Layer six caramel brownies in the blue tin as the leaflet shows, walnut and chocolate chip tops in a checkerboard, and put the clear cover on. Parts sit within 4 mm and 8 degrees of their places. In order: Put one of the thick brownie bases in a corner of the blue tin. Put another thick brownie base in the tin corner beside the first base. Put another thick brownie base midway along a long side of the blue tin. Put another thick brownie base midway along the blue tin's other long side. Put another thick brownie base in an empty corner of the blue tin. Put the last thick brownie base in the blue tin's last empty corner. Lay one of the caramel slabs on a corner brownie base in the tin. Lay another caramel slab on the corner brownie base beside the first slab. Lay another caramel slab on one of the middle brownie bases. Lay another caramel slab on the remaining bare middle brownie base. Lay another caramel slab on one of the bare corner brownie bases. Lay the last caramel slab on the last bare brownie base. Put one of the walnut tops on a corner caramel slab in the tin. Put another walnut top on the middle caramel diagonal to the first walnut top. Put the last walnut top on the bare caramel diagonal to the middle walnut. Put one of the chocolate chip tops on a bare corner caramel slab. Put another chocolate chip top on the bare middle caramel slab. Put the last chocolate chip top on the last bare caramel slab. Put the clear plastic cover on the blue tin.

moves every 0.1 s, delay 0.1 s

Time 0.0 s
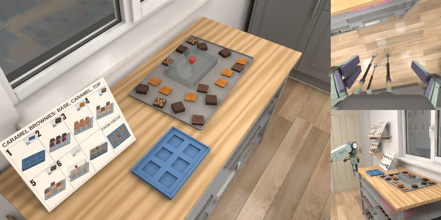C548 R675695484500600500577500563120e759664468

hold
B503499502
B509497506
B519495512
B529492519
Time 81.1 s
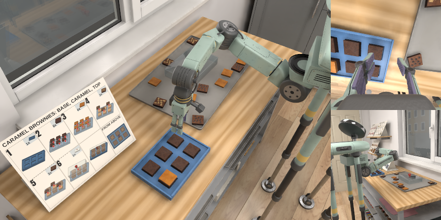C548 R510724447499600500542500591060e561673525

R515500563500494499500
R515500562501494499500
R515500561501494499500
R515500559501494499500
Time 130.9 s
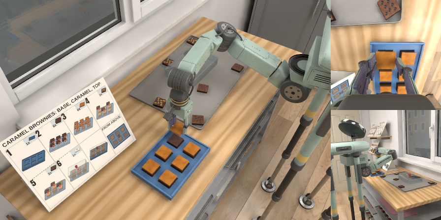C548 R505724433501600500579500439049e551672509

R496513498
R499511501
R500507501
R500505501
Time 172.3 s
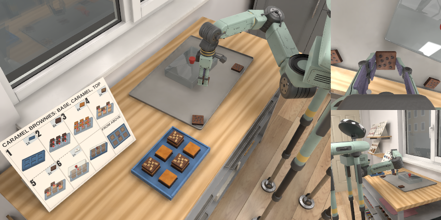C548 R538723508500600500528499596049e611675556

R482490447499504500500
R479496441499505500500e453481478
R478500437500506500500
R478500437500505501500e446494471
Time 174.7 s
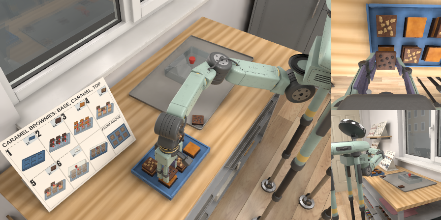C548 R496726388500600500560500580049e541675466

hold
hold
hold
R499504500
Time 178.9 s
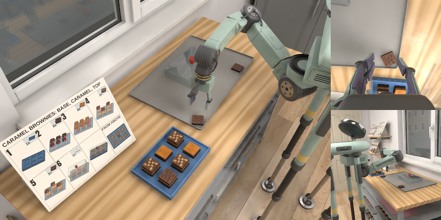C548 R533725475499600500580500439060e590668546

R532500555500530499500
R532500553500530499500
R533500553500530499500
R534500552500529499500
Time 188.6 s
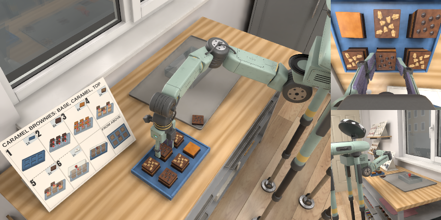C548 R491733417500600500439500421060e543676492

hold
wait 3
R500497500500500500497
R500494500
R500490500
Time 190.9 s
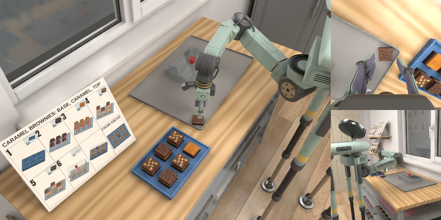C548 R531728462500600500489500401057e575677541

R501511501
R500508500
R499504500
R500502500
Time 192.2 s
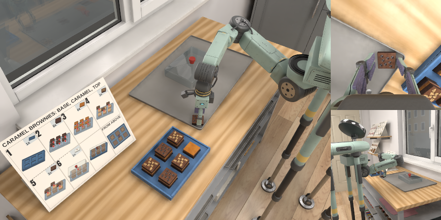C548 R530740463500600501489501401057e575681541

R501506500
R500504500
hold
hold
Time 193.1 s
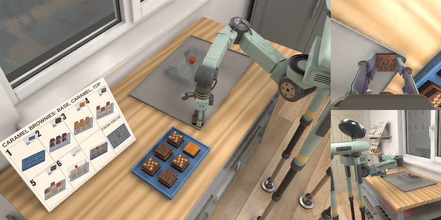C548 R531741463500600501489501401050e575682541

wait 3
R500493500
R500485500499500500500
R500475500e501494499
R500469499e500490497
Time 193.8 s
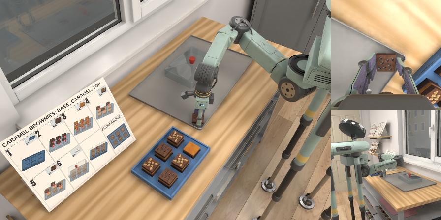C548 R531737463500600500489500401049e575680542

R499466493500502499500
R497466485500505499500
R493473473501510500500
R491481462501514500500
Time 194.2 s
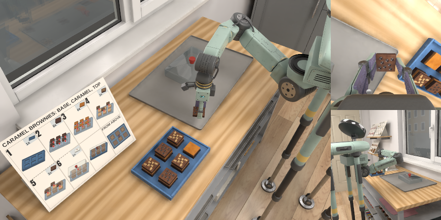C548 R530723458500600500484500401049e571672536

R489491452500517500500
R488497446499520500500e469488458
R487500444499520501500e465503456
R488501448500519501500e469506457
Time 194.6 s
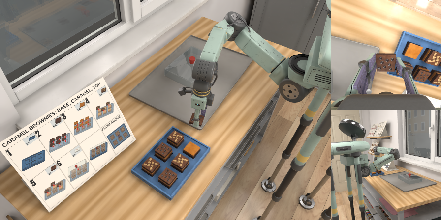C548 R525719438501600500459501409049e558667518

R490504456500516501500
R492506468499512501500
R495510480499507501500
R497512491499504500500
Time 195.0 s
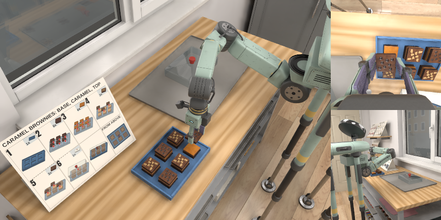C548 R521721421500600500440500420049e551668505

R499513497
R500511500
R501508501
R500504500
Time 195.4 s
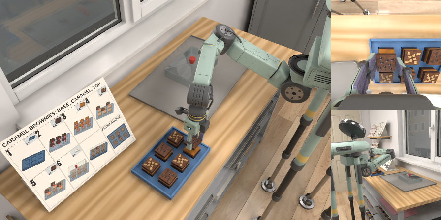C548 R520726420500600500439500421049e550670505

R500502500
hold
hold
hold
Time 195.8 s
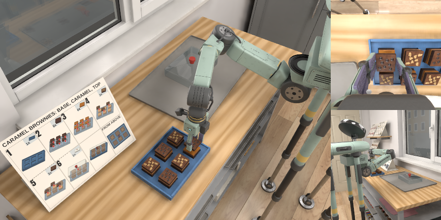C548 R521727420500600500439500421049e550670506

R499504500
R499508499
R500511499
R500511500
R500510500
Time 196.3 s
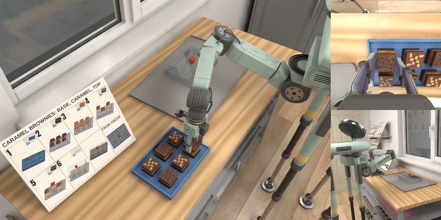C548 R520731420500600500439500421049e549672506

R500507500
R500504500
R500502500500500501500
hold
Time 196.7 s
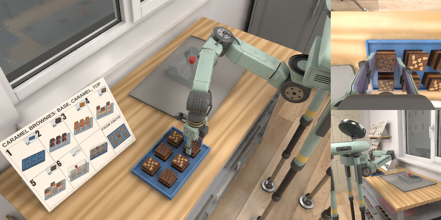C548 R520733420500600500439500421049e549672506

hold
R500501500500500500514
R500501500500500500510
hold
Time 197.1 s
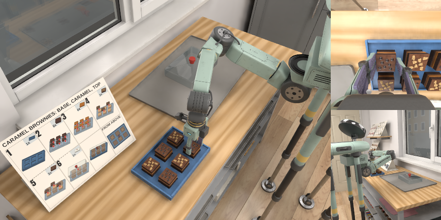C548 R520733420500600500439500421053e549672506

hold
hold
hold
R500493500500500500497
R500486500
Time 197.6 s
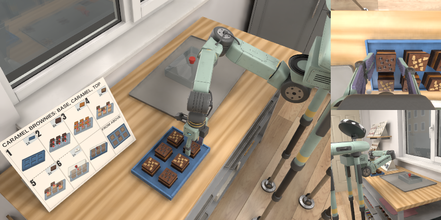C548 R520733420500600500439500421059e549672506

R500476500
R500469502
R500465508
R501466517e509489510
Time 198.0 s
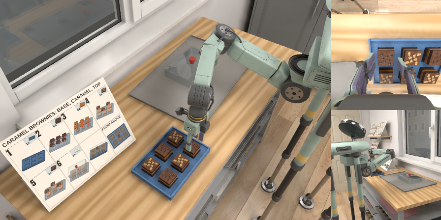C548 R520722420499600500439499421057e551666506

R502473530500500499500
R502482543
R502491555
R503497561
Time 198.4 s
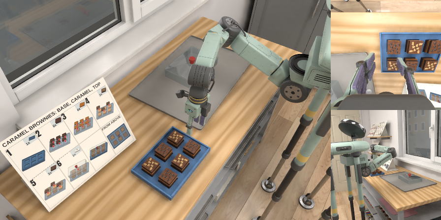C548 R521712435500600500439500421057e560665519

R504500565
R503500564e534513542
R503500565e535514538
R503501566e537515536
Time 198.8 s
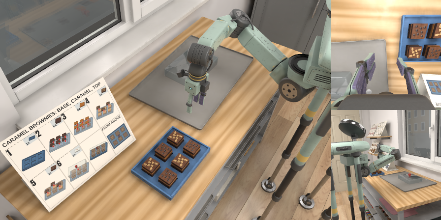C548 R523712462500600499439499421057e575670537

R503500564
R503500566e542503526
R503500565e544495521
R503500566
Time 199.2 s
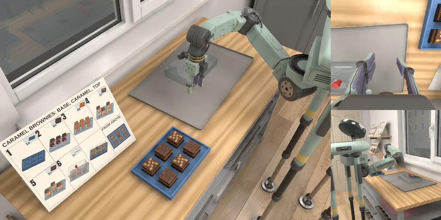C548 R524712489500600499439499421057e592672549

R503500566
R503501564e535496510
R503500566501500500500e534492507
R504499565e527498506
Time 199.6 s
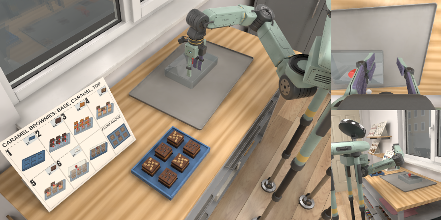C548 R526712517500600499439500421057e607672554

R503500564e520505506
R502501558e514507505
R502503546
R501506535e508499501
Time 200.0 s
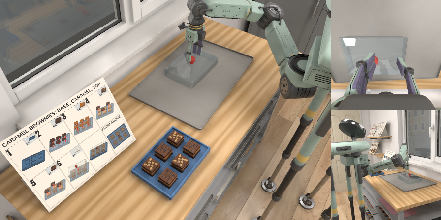C548 R527712542500600499439499421057e614675556

R500511522e507491498
R500512511
R500513503
R500511500
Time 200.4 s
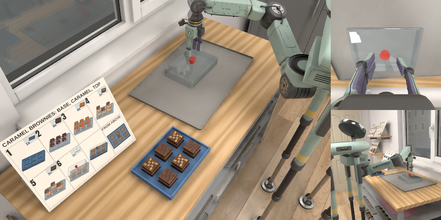C548 R528716551500600500439500421057e616673556

R500508499
R500504500
hold
hold
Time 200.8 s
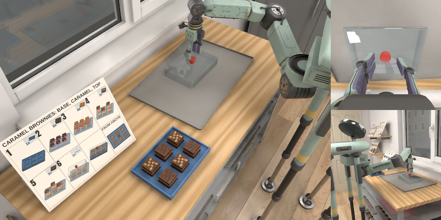C548 R528719551500600500439500421057e617674556

hold
R500507501
R499513502
R500517502
R500517500
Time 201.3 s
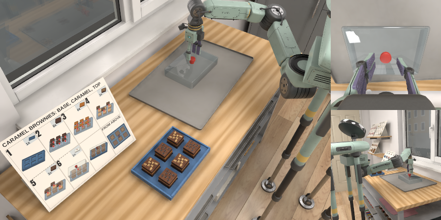C548 R528723551500600500439500421057e617676557

R500514500
R500511500
R500507500
hold
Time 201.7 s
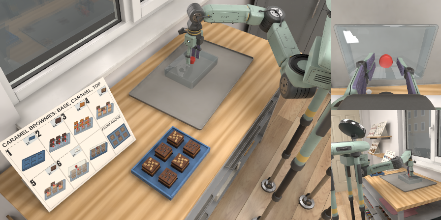C548 R528728551500600500439500421057e617679558

R500501500
R500500500500500500468
hold
hold
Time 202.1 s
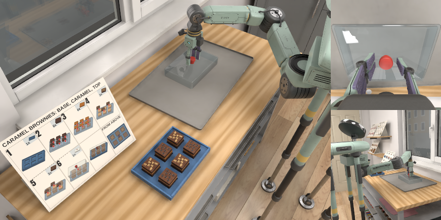C548 R528729551500600500439500421052e617679558

hold
hold
hold
hold
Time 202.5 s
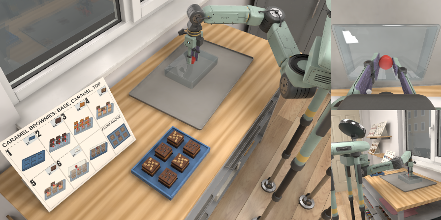C548 R528729551500600500439500421032e617679558

hold
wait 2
R500495500
R500488500
R500478499
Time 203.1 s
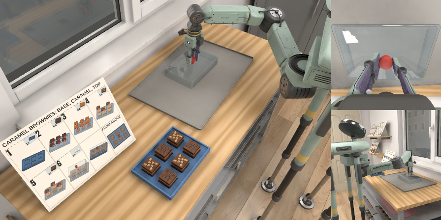C548 R528728551500600500439500421032e617678557

R499471496
R498469488
R496470478
R493477465
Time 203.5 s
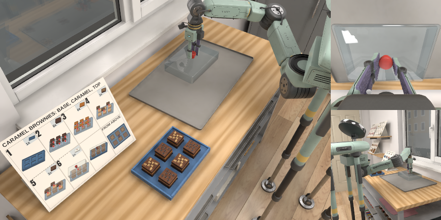C548 R527715546500600500439500421032e615671555

R490483453
R489491443
R489497441
R488499439
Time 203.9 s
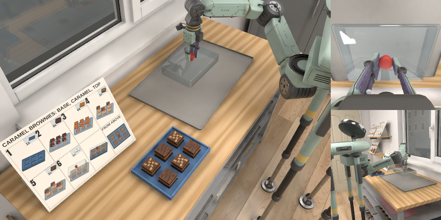C548 R523710527500600501439501421032e607666551

R488499438
R488500438e467494485
R488500438e465495483
R488500437e459504482
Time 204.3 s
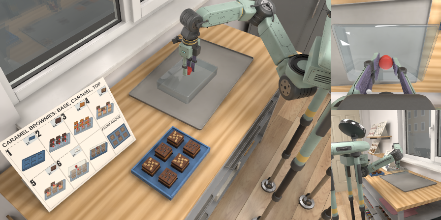C548 R518710502500600500439501421032e593663545

R488499438e457507480
R488500438e459502475
R488499437e462495469
R488499438e463495465
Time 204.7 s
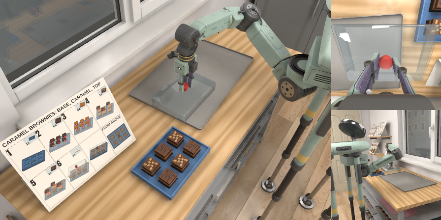C548 R512711475501600500439501421032e575663534

R488499439e460507465
R488500439e460509462
R488500437e464504457
R488500438e470498453
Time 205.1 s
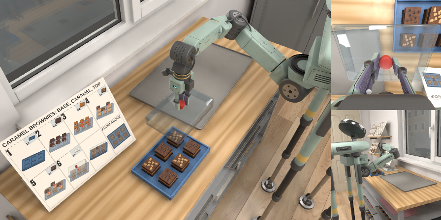C548 R507710449501600500439501421032e559665518

R488499438e473498450
R488499441
R489500445
R491503454
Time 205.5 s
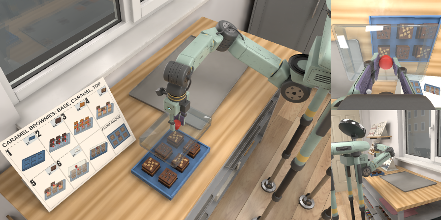C548 R502711424501600500439501421032e548665496

R493507467
R495511480
R497514490
R499515498
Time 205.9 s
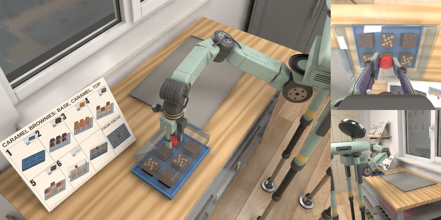C548 R500714411500600500439500421032e545667487

R500514500
R500509501
R500504500
R500501500
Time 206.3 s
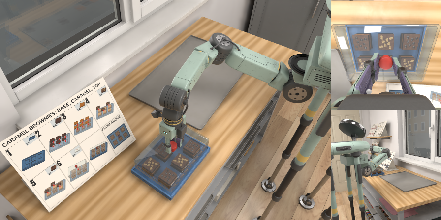C548 R499720410500600500439500421032e544669488

hold
hold
hold
R500503501
R499506501
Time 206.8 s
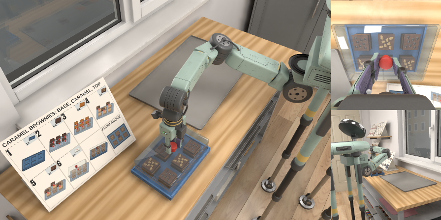C548 R499721411500600500439500421032e544669488

R499509501500499500500
R500508501
R500508500
R500506500
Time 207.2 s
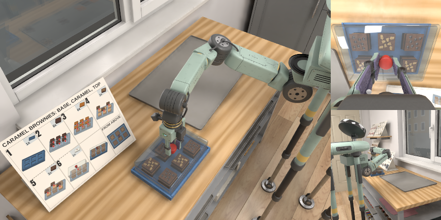C548 R499724411500600500440500420032e544671489

R500505500
R500503500
R500502500
hold
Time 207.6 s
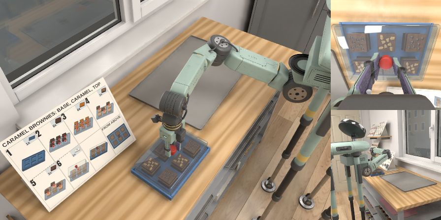C548 R499725411500600500440500420032e544671489

hold
R500500500
hold
hold
hold
R500499500
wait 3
R500500500500500500526
hold
hold
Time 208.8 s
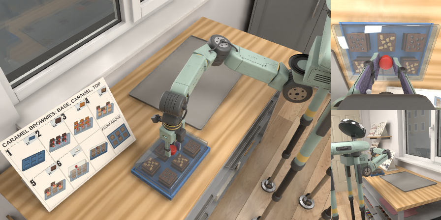C548 R499725411500600500440500420039e544671489

hold
hold
hold
R500499500
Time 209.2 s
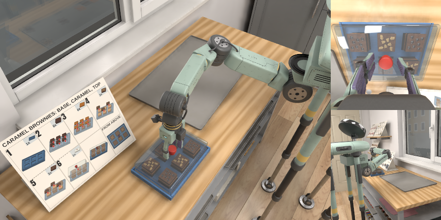C548 R499725411500600500440500420058e544671489

R500495500
R501488500
R501477500
R501469500
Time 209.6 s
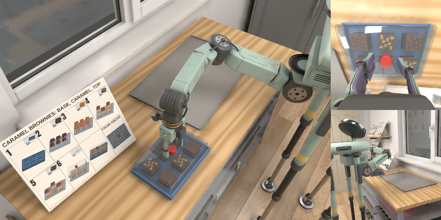C548 R499720411500600500440500420058e544669489

R500461499
R500460500
R500463500
R500471500
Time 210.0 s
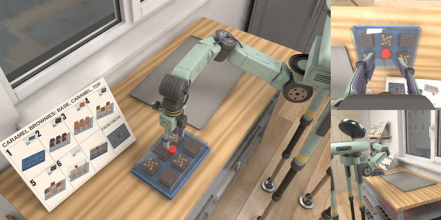C548 R499704411500600500440500420058e547662486

R500480499
R500488500
hold
hold
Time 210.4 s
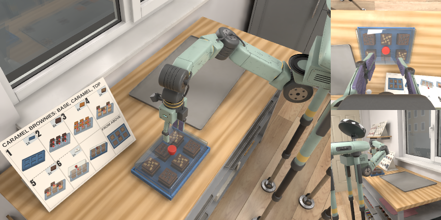C548 R499698411500600500440500420058e548659484

hold
hold
hold
hold
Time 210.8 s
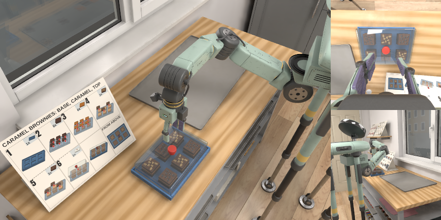C548 R499699411500600500440500420058e548659484

hold
hold
hold
hold
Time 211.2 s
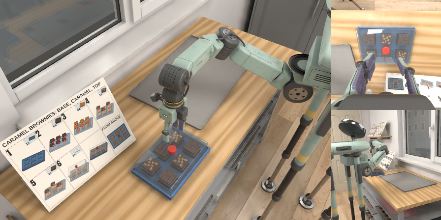C548 R499699411500600500440500420058e548660484

done
